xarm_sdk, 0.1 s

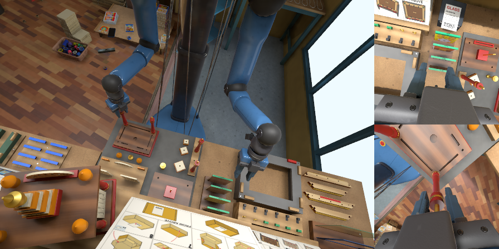R 341 -260 967, 1 -1 -100, 83 -56 1, 34. L 540 338 1092, 42 0 -91, 0 -100 0, 39. Base. Camera 764 65 1822, -47 1 -89, -22 97 13
right.set_servo_cartesian([341.1, -260.4, 966.6, 179.5, 0.2, 55.8])
right.set_gripper_position(306)
left.set_servo_cartesian([539.8, 338.3, 1091.8, -180.0, -24.8, 0.2])
left.set_gripper_position(351)
base.move(0.0, 0.0, 0.0)

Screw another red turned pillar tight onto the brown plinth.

right.set_servo_cartesian([341.0, -260.4, 966.6, 179.5, 0.2, 55.8])
right.set_gripper_position(16)
base.move(-0.2, 0.2, 0.0)
